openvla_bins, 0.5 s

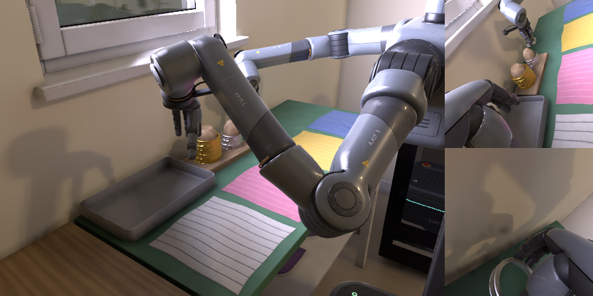R 90 -116 1397, -2 88 47, 24 -45 86, 66, tips 17 6 123, 27 87 125, 6 88 125, -13 42 57. L -66 -14 821, 3 90 44, 5 43 -90, 96, tips 17 13 122, 29 -106 123, 6 -107 125, -18 -107 121. Base. Camera 1344, -3 -90 -43

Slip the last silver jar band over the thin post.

128 99 77 125 78 103 135 128 128 128 128 128 128 128 128 128 128 129 127 128 128 128 128 128 128 255 128 128 128 128 128 128 128 128 128 128 128 128 128 128 128
